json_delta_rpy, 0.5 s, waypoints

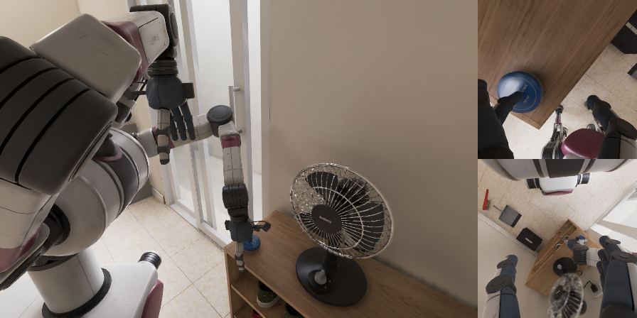R 458 -26 471, 0 0 -100, 0 100 0, 126, tips 0 -75 145, 23 74 147, 0 74 147, -23 74 147. L 605 72 34, 10 2 -99, -25 -97 -4, 103, tips 0 58 145, 23 -103 129, 0 -62 144, -23 -100 131. Camera 623 -502 629, -4 92 -39, 100 2 -5

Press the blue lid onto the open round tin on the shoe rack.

{"right": {"position": {"x": 1.7, "y": 0.8, "z": -0.3}}, "left": {"position": {"x": -0.7, "y": 2.4, "z": -2.3}, "rotation": {"roll": -1.9, "pitch": 0.8, "yaw": -0.1}, "grip": 0.68, "thumb": {"thumb_x": 0.0, "thumb_y": 1.1, "thumb_z": -0.2}, "index": {"index_x": 0.0, "index_y": -0.1, "index_z": -0.1}, "middle": {"middle_x": 0.0, "middle_y": 12.2, "middle_z": 5.5}, "ring": {"ring_x": 0.0, "ring_y": -2.7, "ring_z": -2.6}}}
